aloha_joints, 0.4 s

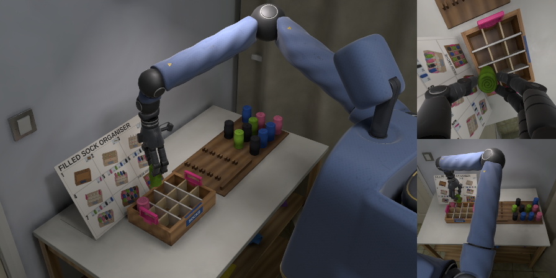R joints 114 0 -114 88 -68 25 9, 749 180 982, -1 -1 -100, -98 20 0, 36, tips 0 -29 177, 15 29 178, -15 28 178. Torso joints 647. Base. Camera -331 873 1960, 62 -55 -56, -66 -75 0
[1.994, 0.006, -1.983, 1.544, -1.183, 0.434, 0.159, 0.23, 0.000, -0.029, 0.177, 0.015, 0.029, 0.178, -0.015, 0.028, 0.178, 0.647, 0.000, 0.000, 0.000]

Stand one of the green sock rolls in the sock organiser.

[1.985, -0.010, -1.974, 1.539, -1.181, 0.426, 0.174, 0.14, 0.000, -0.026, 0.176, 0.015, 0.026, 0.177, -0.015, 0.025, 0.177, 0.647, 0.000, 0.000, 0.000]
